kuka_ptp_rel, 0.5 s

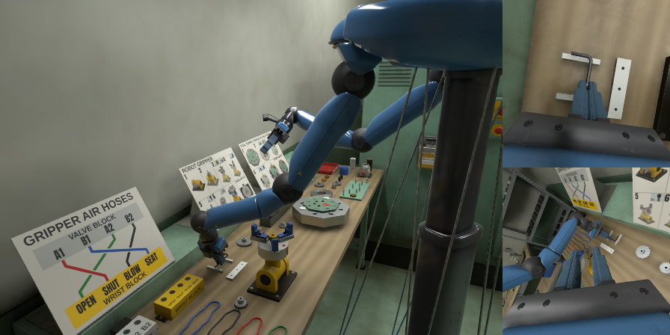R joints -26 41 71 59 -94 156, 534 221 1215, -27 82 -51, 80 -10 -59, 22. L joints 50 23 49 24 -81 67, 431 491 840, 23 -36 -90, -85 -53 0, 5. Torso joints 832. Base. Camera -613 924 1542, 84 -46 -29, -49 -87 -3

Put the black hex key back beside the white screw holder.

R: PTP_REL {A1 -0.06, A2 0.06, A3 -0.10, A4 -0.05, A5 0.06, A6 0.00}
L: PTP_REL {A1 -0.03, A2 0.13, A3 -0.65, A4 0.09, A5 0.57, A6 0.03}
L: GRIP(0.0)
